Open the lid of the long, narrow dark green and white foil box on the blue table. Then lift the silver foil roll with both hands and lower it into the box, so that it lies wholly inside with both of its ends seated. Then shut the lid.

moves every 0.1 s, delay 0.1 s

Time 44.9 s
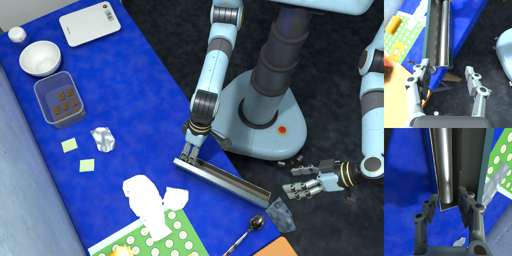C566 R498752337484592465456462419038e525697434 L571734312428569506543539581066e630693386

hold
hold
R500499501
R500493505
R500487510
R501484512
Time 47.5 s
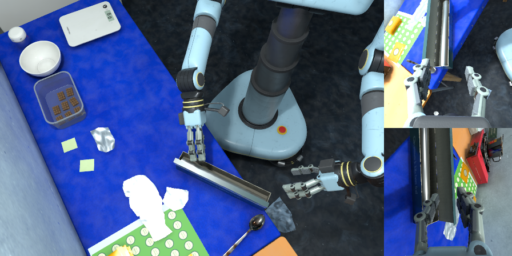C566 R504739333512554416471421445035e515696458 L571734312428569506543539581066e630693386

R498511483
R501509492
R505508502500499501500
R508505510
R509505516
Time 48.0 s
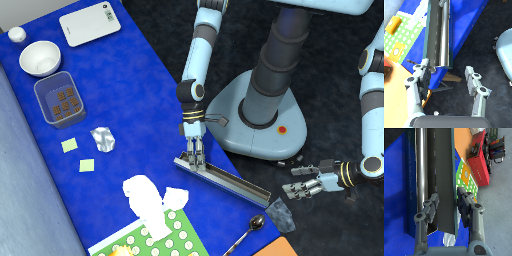C566 R504744328513553416473420446037e515697451 L571734312428569506543539581066e630693386

R510508518502500499500
R510511517503500498500
R508512515503500498500
R507513514503500498500
R506516511504500497500
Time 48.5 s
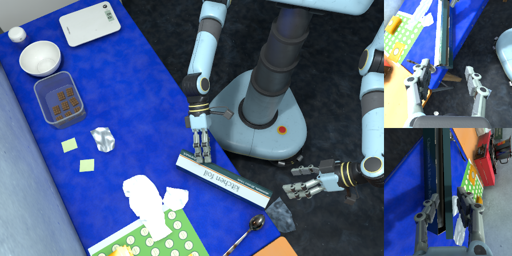C566 R509749337514555418471423443035e519697457 L571734312428569506543539581066e630693386

R504516507505500497500
R502515504504500498500
R501511503503500499500
R500506502
hold
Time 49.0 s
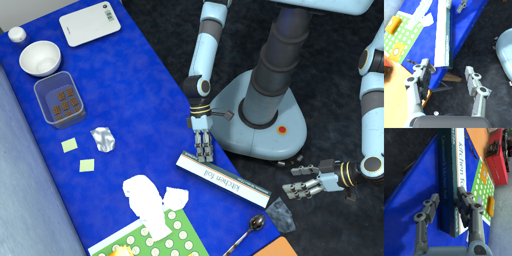C566 R511756340516560422468428438035e520697457 L571734312428569506543539581066e630693386

R500500500
hold
R500499500500500500537
R500494498502500500500
R501488496504501499500
R501490493509502499500
